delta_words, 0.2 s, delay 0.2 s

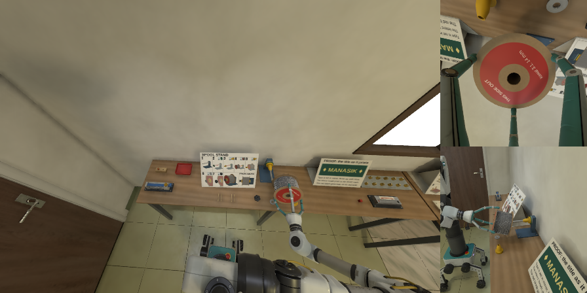R 436 953 333, 17 26 95, -93 -28 24, 173, tips 0 -94 199, 81 46 200, -79 46 200. Base. Camera 1905, -1 79 61, 100 1 0

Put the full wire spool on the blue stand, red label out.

R left 64 down 49 near 22 tipaway 14 ccw 6 tipleft 2 close 15t500535507i456477507m537470506 B500500500
